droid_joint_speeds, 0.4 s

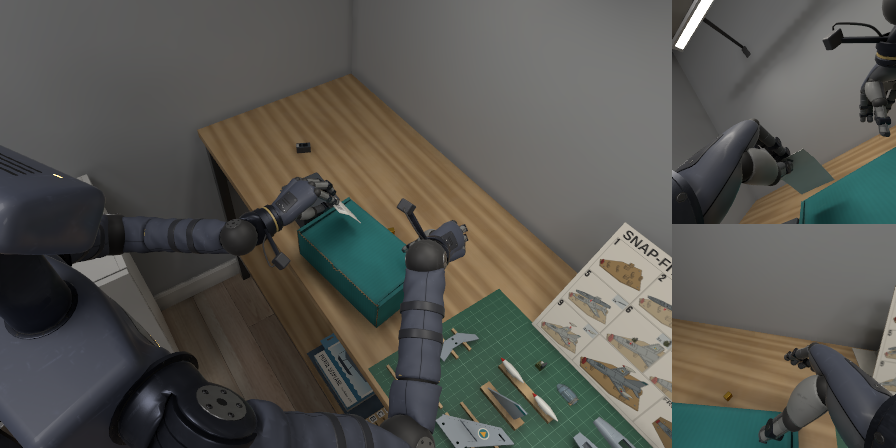R joints 41 33 -34 90 30 -58 68, 691 -197 973, 29 50 -82, 91 -42 7, 96, tips 15 -12 123, 21 106 124, 4 107 125, -13 107 122, -28 104 103. L joints 36 25 -60 111 -33 -55 71, 599 6 1033, 77 -19 -60, -59 14 -80, 0, tips 15 -43 124, 21 -52 126, 5 -54 125, -12 -50 121, -27 -49 110. Torso joints 739. Base. Camera 26 -460 1837, 51 40 -76, 61 -79 -1

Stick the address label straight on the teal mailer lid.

[0.00, 0.00, 0.00, 0.00, -0.01, 0.00, 0.00, 0.00, 0.000, 0.000, 0.000, 0.000, 0.000, 0.000, 0.000, 0.000, 0.000, 0.000, 0.000, 0.000, 0.000, 0.000, 0.000, 0.03, -0.52, -0.12, -0.42, -0.37, -0.12, 0.08, 1.00, 0.000, 0.000, 0.000, 0.000, 0.000, 0.000, 0.000, 0.000, 0.000, 0.000, 0.000, 0.000, 0.000, 0.000, 0.000, 0.000, 0.000, 0.000, 0.000]
